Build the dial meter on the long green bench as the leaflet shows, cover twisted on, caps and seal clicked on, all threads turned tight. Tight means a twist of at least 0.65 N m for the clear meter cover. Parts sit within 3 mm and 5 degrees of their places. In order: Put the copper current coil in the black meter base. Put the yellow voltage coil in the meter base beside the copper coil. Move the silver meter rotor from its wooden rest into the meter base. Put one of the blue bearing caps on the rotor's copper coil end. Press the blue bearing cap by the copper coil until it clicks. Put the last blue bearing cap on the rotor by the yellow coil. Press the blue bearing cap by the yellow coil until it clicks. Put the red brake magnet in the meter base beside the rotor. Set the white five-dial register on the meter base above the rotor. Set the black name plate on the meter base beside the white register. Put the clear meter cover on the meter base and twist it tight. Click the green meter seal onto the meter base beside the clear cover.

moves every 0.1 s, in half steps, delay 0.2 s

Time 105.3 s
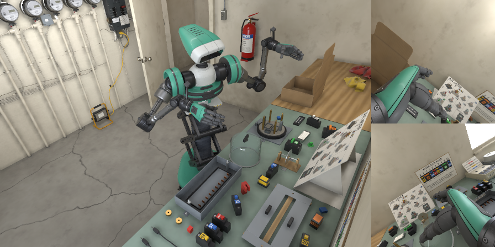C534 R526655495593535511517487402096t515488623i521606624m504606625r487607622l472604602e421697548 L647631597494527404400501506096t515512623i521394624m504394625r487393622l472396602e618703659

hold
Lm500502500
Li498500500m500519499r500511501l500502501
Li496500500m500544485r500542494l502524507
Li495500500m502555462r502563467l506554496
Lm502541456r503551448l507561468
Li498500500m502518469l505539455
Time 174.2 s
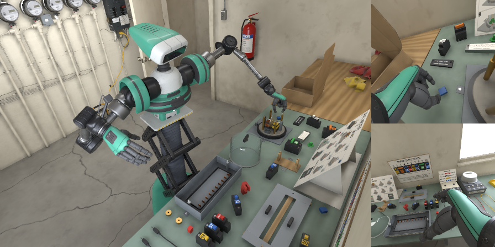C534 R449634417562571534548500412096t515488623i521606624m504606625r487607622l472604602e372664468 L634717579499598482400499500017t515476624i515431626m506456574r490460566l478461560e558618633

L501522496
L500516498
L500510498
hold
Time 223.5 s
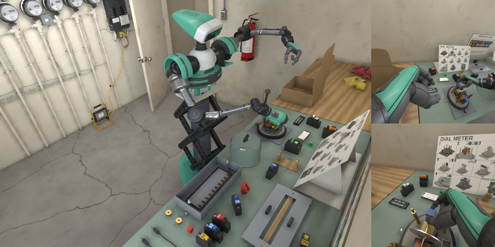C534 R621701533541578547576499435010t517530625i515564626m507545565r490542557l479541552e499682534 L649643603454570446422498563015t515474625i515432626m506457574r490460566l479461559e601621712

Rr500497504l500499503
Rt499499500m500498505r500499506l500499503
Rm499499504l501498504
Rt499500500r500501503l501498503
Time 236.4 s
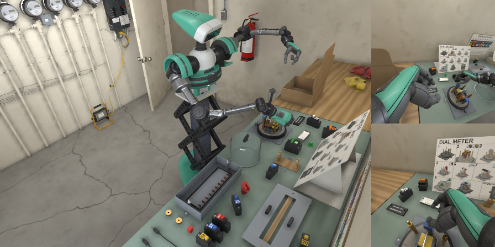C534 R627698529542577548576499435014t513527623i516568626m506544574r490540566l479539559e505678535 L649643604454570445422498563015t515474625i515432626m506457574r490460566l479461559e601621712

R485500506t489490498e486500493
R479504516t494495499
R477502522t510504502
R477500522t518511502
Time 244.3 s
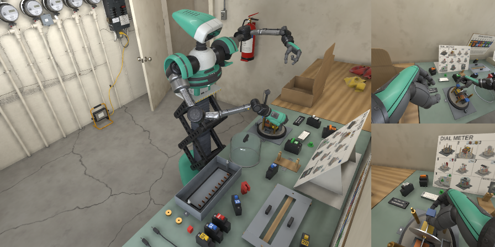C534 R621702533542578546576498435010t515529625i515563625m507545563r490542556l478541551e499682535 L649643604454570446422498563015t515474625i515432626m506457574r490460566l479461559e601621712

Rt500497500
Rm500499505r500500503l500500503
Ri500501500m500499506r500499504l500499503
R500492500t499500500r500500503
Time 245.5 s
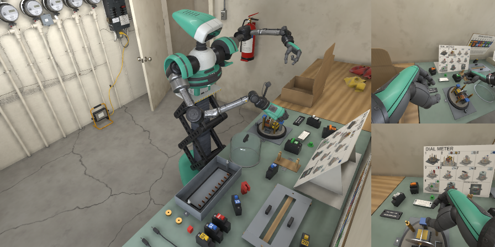C534 R617688525550578536560499420014t515526625i515567625m506542572r490541563l478540557e498680533 L649643604454570446422498563015t515474625i515432626m506457574r490460566l479461559e601621712

R425476406500570502500e478506495
R420486405500568502500m500500501r500499501e476504496
R416498406500566502500r500499501l500499501e476504496
R413506409499564502500
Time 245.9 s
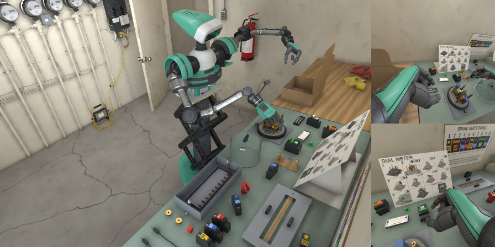C534 R604681506562578509516499401015t515526625i515568625m506543573r490541565l479540558e493681531 L649643603454570446422498563015t515474625i515432626m506457574r490460566l479461559e601621712

R411512409499560502500
R410518411500560502500
R410522413500560502500e481502497
R411526415500558502500e482498494
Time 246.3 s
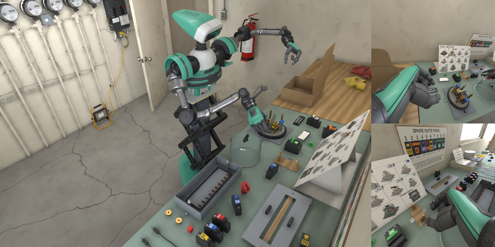C534 R586682487560578482473499404015t515526625i515567625m506543574r490540566l478539559e488682530 L649643603454570446422498563015t515474625i515432626m506457574r490460566l479461559e601621712

R411530415499558502500e486498495
R411534417500558502500e493500498
R414534421500558502500e501498498
R417536424500558502500e507494496
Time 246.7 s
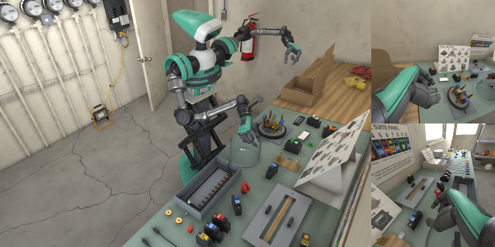C534 R567687469548578460437499422015t515526625i515567625m506543574r490540566l478539559e484682529 L649643603454570446422498563015t515474625i515432626m506457574r490460566l479461559e601621712

R422534429500556500500
R433532440500548500500
R447528452500540502500
R463520466499528502500
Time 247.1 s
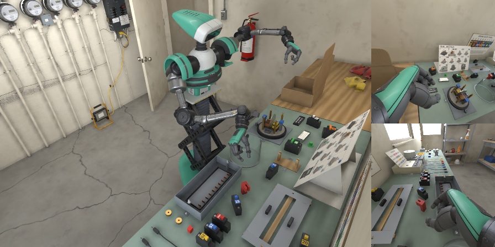C534 R550694453529578445412500453015t515526625i515567625m506543574r490540566l478539559e485681529 L649643603454570446422498563015t515474625i515432626m506457574r490460566l479461559e601621712

R476510479498518500500
R489504490500510500500
hold
R500500500
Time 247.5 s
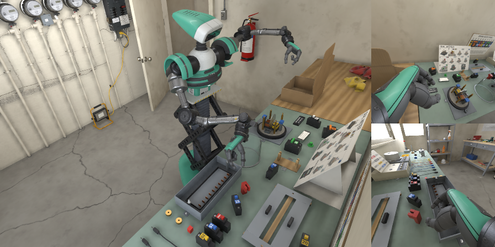C534 R542697447519578441405500469015t515526625i515567625m506543574r490540566l478539559e488680528 L649643603454570446422498563015t515474625i515432626m506457574r490460566l479461559e601621712

hold
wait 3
R501504496t500497500i500503500
R505510486i500504500
R508520475
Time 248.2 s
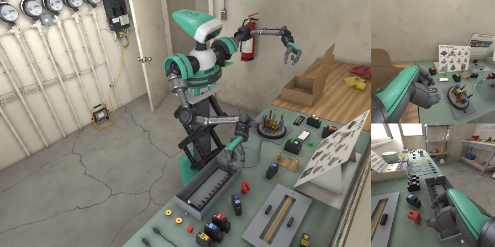C534 R542697446518579441405500470015t515526625i515568625m506543574r490540566l478539559e489680528 L649643603454570446422498563015t515474625i515432626m506457574r490460566l479461559e601621712

R512528466
R514534459500498500500
R514534457
R512534464
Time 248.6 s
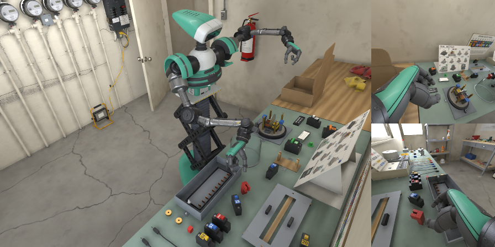C534 R544702441518579441404500470019t515523625i516571625m506543574r490540566l478539559e492678528 L649643603454570446422498563015t515474625i515432626m506457574r490460566l479461559e601621712

R510530473
R507524480
R507516486
R504512491
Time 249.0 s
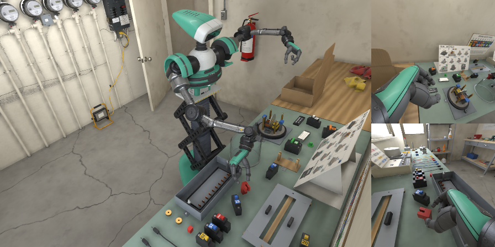C534 R546709434518579441405500470019t515523625i516571625m506543574r490540566l478539559e498674527 L649643603454570446422498563015t515474625i515432626m506457574r490460566l479461559e601621712

R502506493
hold
hold
hold
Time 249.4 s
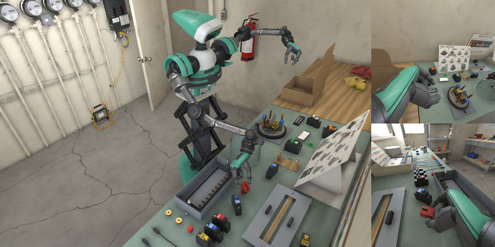C534 R547711431518579441405500470019t515523625i516571625m506543574r490540566l478539559e501671527 L649643603454570446422498563015t515474625i515432626m506457574r490460566l479461559e601621712

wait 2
R498502499t500507500i500496500
R495504497500498500500
Rt500506500i500496500
Rt500500499i500496500
Rt500499500i500496500
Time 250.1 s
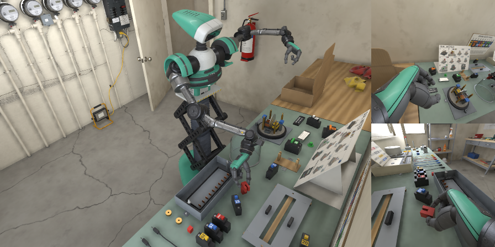C534 R546711431519579441405500469013t515528625i516568625m506543574r490540566l478539559e501672527 L649643603454570446422498563015t515474625i515432626m506457574r490460566l479461559e601621712

Ri500496500
Ri500495500
Ri500495500
Rt500503499i500499499
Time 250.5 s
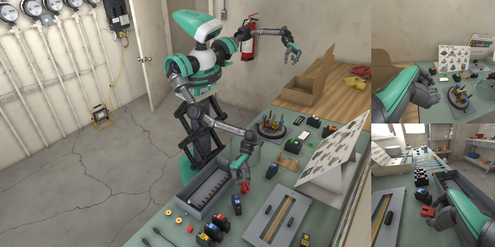C534 R546711431519579441405500469012t515527625i516564626m506543574r490540566l478539559e501672527 L649643603454570446422498563015t515474625i515432626m506457574r490460566l479461559e601621712

Rt501510498i501494498m500500499r500500499l501500499
Rt502517496i502488496m500500497r500500497l501500497
Rt502519494i503484494
Ri502483494m500500497r500500497
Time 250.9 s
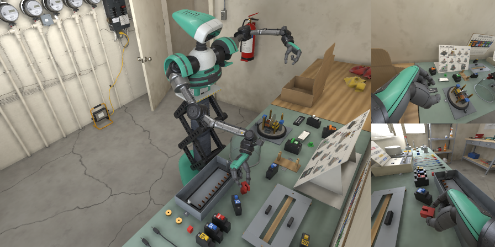C534 R546711431519579441405500469010t515528625i516563625m506543574r490540565l479539559e501672527 L649643603454570446422498563015t515474625i515432626m506457574r490460566l479461559e601621712

Rm500500497r500500497l501501498
Rm500500497l501501498
Rm500500497r500500497l500500498
Rm500500497r500500497l500500498
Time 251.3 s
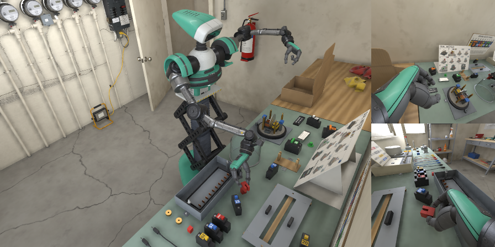C534 R546711431519579441405500469009t515529624i515563625m506544570r490540562l479540556e501672527 L649643603454570446422498563015t515474625i515432626m506457574r490460566l479461559e601621712

R500494502
R503484503500498500500m500500497r500501498l500501498
R508468508500492500500
R518452516500482500500
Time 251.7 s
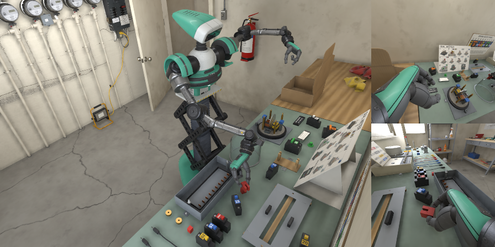C534 R547711431519579441405500469009t515529624i515563625m507544566r490540559l479540553e501672527 L649643603454570446422498563015t515474625i515432626m506457574r490460566l479461559e601621712

R534436529500468498500m500501498r500501498l500501499e457516494
R548424544500456498500e451518494
R558418558500446500500e453516495
R565422570500440500500r499502499e460514496
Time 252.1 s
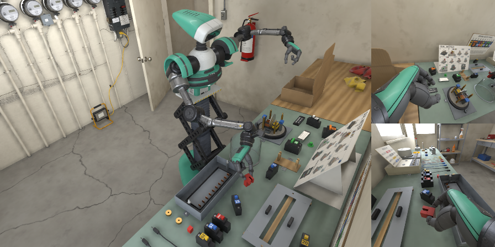C534 R552701436529578445411500454009t515529624i515563625m507544564r490541557l478541552e496674526 L649643603454570446422498563015t515474625i515432626m506457574r490460566l479461559e601621712

R567428578500438500500e464510497
R567434586500438500500e470508497
R566442591500438500500e477506498
R563448595500438500500e481504499
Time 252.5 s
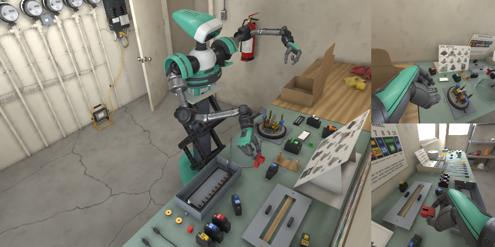C534 R566686451548579461437499422009t515529624i515563625m507545563r490543556l478542551e487677526 L649643603454570446422498563015t515474625i515432626m506457574r490460566l479461559e601621712

R563458602500438500500e484502500
R560464607500436498500
R558474609501436498500
R555484612502436500500
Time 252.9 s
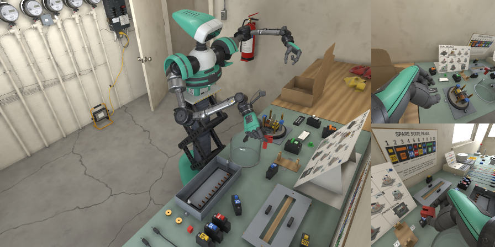C534 R580677472559579483475498403009t515529624i515563625m507545563r490543556l478542551e483678525 L649643603454570446422498563015t515474625i515432626m506457574r490460566l479461559e601621712

R554494614502436500500
R550504615500436500500
R545514614500436500500e497506505
R541524611500438500500e499504504
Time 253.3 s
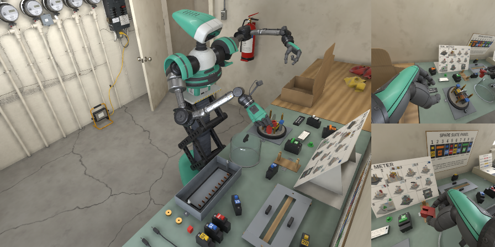C534 R591674495560579511519498402009t515529624i515563625m507545563r490543556l478542551e483679527 L649643603454570446422498563015t515474625i515432626m506457574r490460566l479461559e601621712

R534534603502440500500
R528542594502444500500
R522544577502454500500
R517542560502466500500
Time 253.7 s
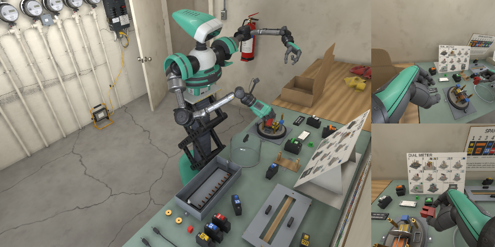C534 R598680518550580534558498419009t515529624i515563625m507545563r490543556l478542551e483681528 L649643604454570446422498563015t515474625i515432626m506457574r490460566l479461559e601621712

R511534536502478500500
R505526519500488500500
R501514506
R499506502
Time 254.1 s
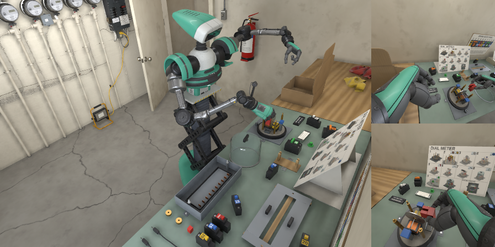C534 R601688529541580545575499433009t515529624i515563625m507545563r490543556l478542551e483683530 L649643603454570446422498563015t515474625i515432626m506457574r490460566l479461559e601621712

hold
Rt501517495i503483494
R500498498
hold
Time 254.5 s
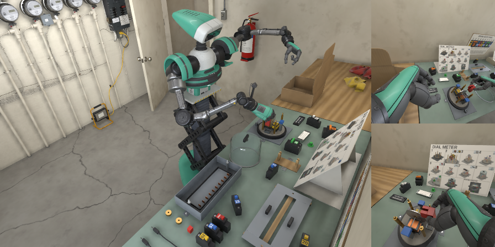C534 R601689530541580545575499434009t515529624i515563625m507545563r490543556l478542551e483683530 L649643603454570446422498563015t515474625i515432626m506457574r490460566l479461559e601621712

hold
hold
R500500502501498498500
R503504503
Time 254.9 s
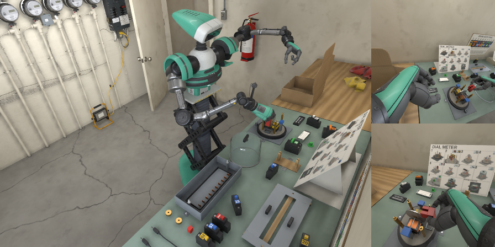C534 R601689530541580545575499434009t514529624i515563625m507545563r490543556l478542551e483683530 L649643603454570446422498563015t515474625i515432626m506457574r490460566l479461559e601621712

R503508503
R503512505502500500500
R504518507503500497500
R504526507
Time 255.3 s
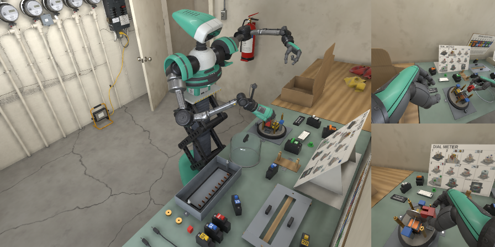C534 R602691530541579546576498435009t514529624i515563625m507545563r490543556l478542551e483684531 L649643603454570446422498563015t515474625i515432626m506457574r490460566l479461559e601621712

R503530505
R501530504
R500522502
R500516500
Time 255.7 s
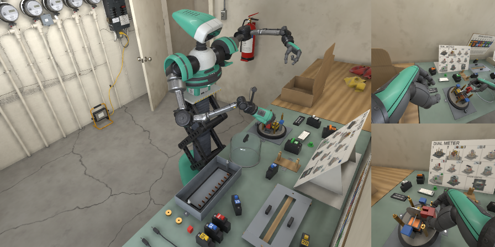C534 R602696531542578547576498435009t514529624i516563625m507545563r490543556l478542551e482686533 L649643603454570446422498563015t515474625i515432626m506457574r490460566l479461559e601621712

hold
R498502500
hold
hold
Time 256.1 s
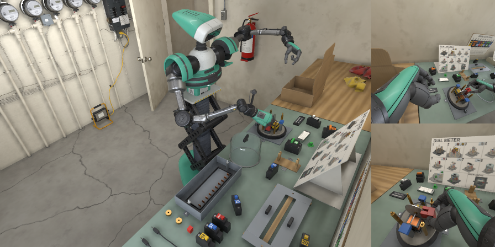C534 R603699532542578547576498435009t514529624i516563625m507545563r490543556l478542551e482687534 L649643603454570446422498563015t515474625i515432626m506457574r490460566l479461559e601621712

Rt504517495
hold
hold
R500498500501500498500
R500500500501502498500
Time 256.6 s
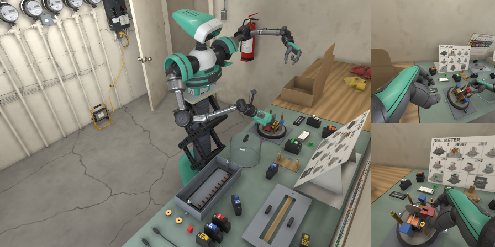C534 R602699532542578547576498435009t515529624i516563625m507545563r490543556l478542551e481687534 L649643603454570446422498563015t515474625i515432626m506457574r490460566l479461559e601621712

R500502500501504498500
R500504502501506496500
R499508502
R499512502
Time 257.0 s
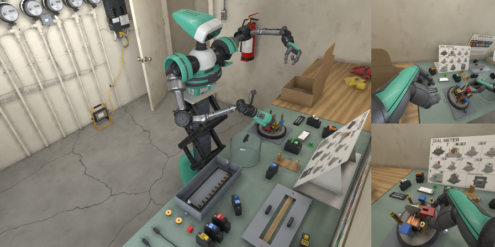C534 R603700532544577547575498434009t515529624i516563625m507545563r490543556l478542551e481687534 L649643603454570446422498563015t515474625i515432626m506457574r490460566l479461559e601621712

R500514498500502500500
R500516498
R500514500
R499510502t501517495
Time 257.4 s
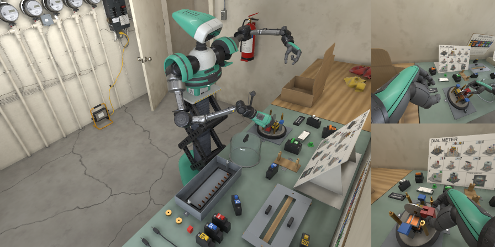C534 R603702532546576546573497432009t515529624i516563625m507545563r490543556l478542551e480689536 L649643603454570446422498563015t515474625i515432626m506457574r490460566l479461559e601621712

hold
R500500500
hold
hold
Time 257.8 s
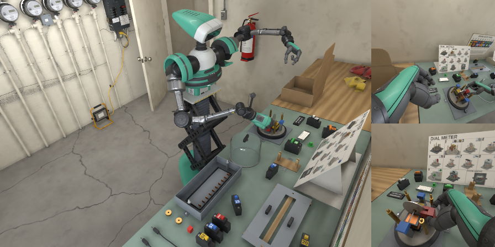C534 R603704532546576546573497432009t515529624i516563625m507545563r490543556l478542551e480689536 L649643603454570446422498563015t515474625i515432626m506457574r490460566l479461559e601621712

hold
R500500500t501509498i501491498
Rt499500500i500499500
Rt500499500i500501500
Rt500499500i500501500
Rt500499500i500502500
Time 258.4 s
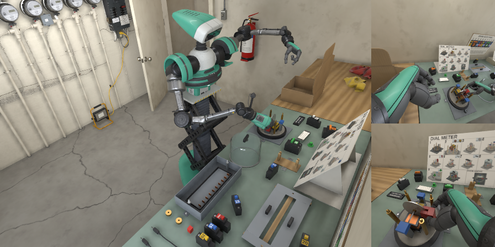C534 R603704532546576546573497432011t514528624i515563625m507545563r490543556l478542551e480689536 L649643603454570446422498563015t515474625i515432626m506457574r490460566l479461559e601621712

Rt500498500i500503500
Rt500497500
hold
Rt501499500i500501500m500499505r500499502l500500502
Ri500501500m500500506r500498506l501498505
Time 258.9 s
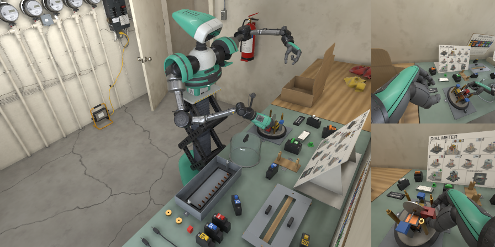C534 R603704532546576546573497432015t514525624i515567625m507545563r490543556l478542551e480689536 L649643603454570446422498563015t515474625i515432626m506457574r490460566l479461559e601621712

Rt501501500i500501500m500500506r500499504l500499503
Rm500500502l501498505
Rm500500502r501498504l501499504
Rm500500502l501499503
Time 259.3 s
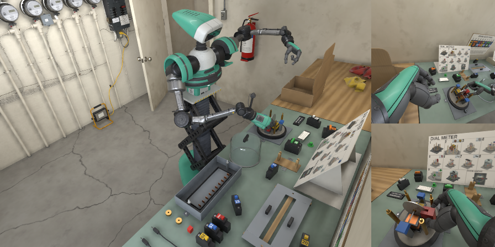C534 R603704532546576546573497432017t515524624i515568625m507544569r490541560l478540555e480689536 L649643603454570446422498563015t515474625i515432626m506457574r490460566l479461559e601621712

Rl500500502
Rm499500502r500500502l500500501
Rm499500502 Lt500504501i500495501m500500505
Rm500500502 Lt499515502i500482502m499497521
Rm500500502r499501501 Lt500528500i503472500m498476542
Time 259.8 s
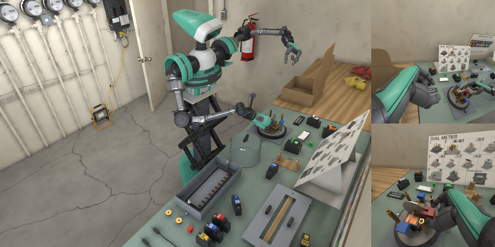C534 R603704532546576546573497432016t515525624i515569625m507544571r491539565l478539559e480689536 L649643603454570446422498563015t515474625i515432626m506457574r490460566l479461559e601621712

Rm500500502 Lt500532498i507471498m500445545
Lt501524497i506480497m499446528
Li506490498m502460508
Lt500504499m501483500
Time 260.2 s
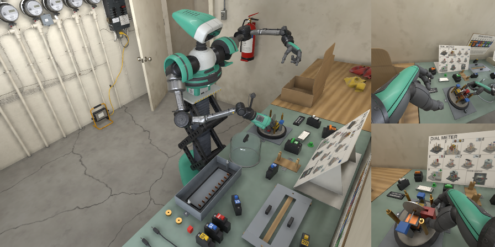C534 R603704532546576546573497432016t515525624i515569625m506544574r490540566l479539559e480689536 L649643603454570446422498563065t515500626i518404627m504435617r490460566l479461559e601621712

hold
hold
R500490500 L501510489502500500500t500498501i500503501m500502500
R498478500 L502522477503502497500t500492502i500509501m500508500
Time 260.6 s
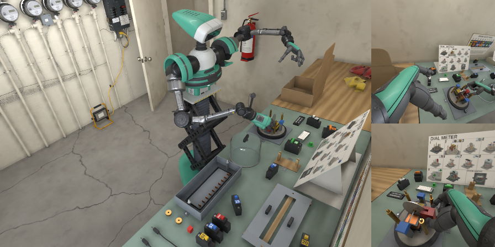C534 R603704532546576546573497432016t515525624i515569625m506544574r490540566l478539559e480689536 L649643603454570446422498563096t515512623i524395625m506395626r490460566l479461559e601621712

R498462499 L505542455505502495500t500488501i500512500m500511499
R495450497 L509560438507502494500t500487501i500510500m500511500
R483438490500502500500 L512578418510504491500i500509499m501512500
R466434480500504500500 L516588407512504489500i500511500m501512500
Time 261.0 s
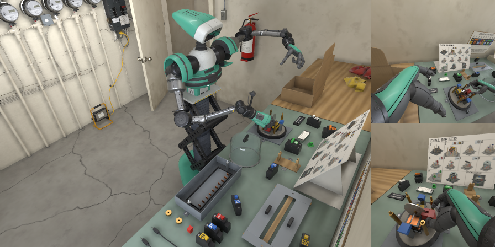C534 R602700532546576546573497432016t515525624i515569625m506544574r490540566l478539559e480689536 L650647599455572447423498564088t515506624i524405626m506402625r490460566l479461559e604622709

R440440466502506500500e451480471 L516592401512504489500t500497498i500511500m500512500
R416448455504508499500 L518594401512504489500t500493499i500505500m500506500
R396456446504510499500 L521592402512504489500t500490500i500505500m500505500
R386460440501510498500 L525592403511504487500t499500500i500501500m500501500
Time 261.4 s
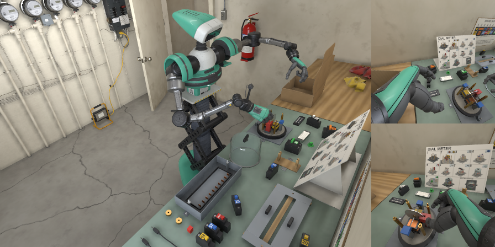C534 R596688528548576545571497430016t515525624i515569625m506544574r490540566l478539559e476685531 L652665582458578455425498566064t515496625i524418626m507416625r490460566l479461559e617632696

R381464439502510500500 L530592406509504487500t500495500i500505500m500505500r500500499l500500499
R381468439502510500500 L534592407509504487500t500499500i500501500m500502500r499500500l500501500e523552395
R381470437504508499500 L539588410509504487500t500496500i500501500m500502500
R379472438504508499500 L540584414510502489500t500499500i500501500m500501500l500500501
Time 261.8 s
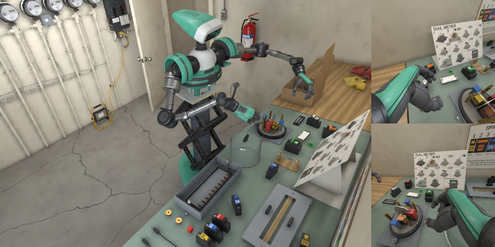C534 R574680517552575542565497424016t515525624i515569625m506544574r490540566l478539559e455680529 L657685563462584462428498569054t515490625i524422626m506421625r490460566l479461559e626646676

R379474438502508500500 L537576427508502492500t500491499i500505499m500505499r500500499l501499499
R379474438502508500500e407456542 L534560440506500492500t500498500i500499500m500499500r501500500l501500500
R379476438502508500500e433490554 L527540460502500493500t500498500i500498500m500498500
R377480438504510499500 L518526475501500496500r500500501
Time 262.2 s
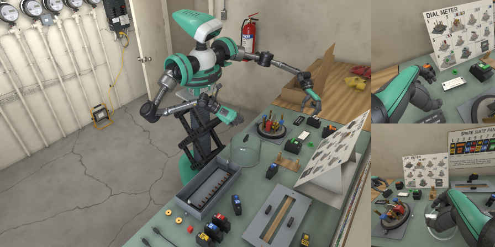C534 R550674505555573540560498420016t515525624i515569625m506544574r490540566l478539559e432668532 L664702546466589469430498571046t515485624i524425625m506424625r490460566l478461559e627655654

R380484440502510500500 L512512489
R386486442502508500500
R400488449502508500500
R417492457502506500500
